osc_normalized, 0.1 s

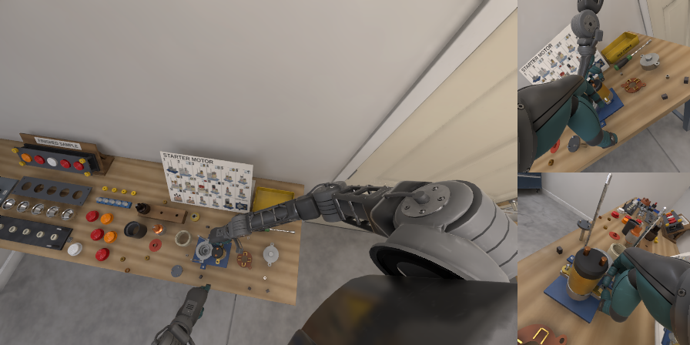R 395 -8 68, -10 12 -99, 77 63 0, 0, tips 14 36 107, 19 55 108, 6 44 74, -10 41 66. L 281 159 173, 0 0 -100, -46 89 0, 36, tips 15 -12 124, 16 -82 126, 6 -43 74, -10 -40 66. Base. Camera 201 -46 1027, 28 -32 -90, -75 -66 0

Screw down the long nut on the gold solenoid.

[0.000, 0.000, 0.000, 0.000, 0.000, 0.000, 1.00, -0.010, -0.053, 0.027, -0.011, 0.049, 0.025, 0.000, 0.000, 0.000, 0.000, 0.000, 0.000, 0.000, 0.000, 0.000, 0.000, 0.000, 0.000, 0.25, 0.000, 0.000, 0.000, 0.000, 0.000, 0.000, 0.000, 0.000, 0.000, 0.000, 0.000, 0.000, 0.000, 0.000, 0.000]
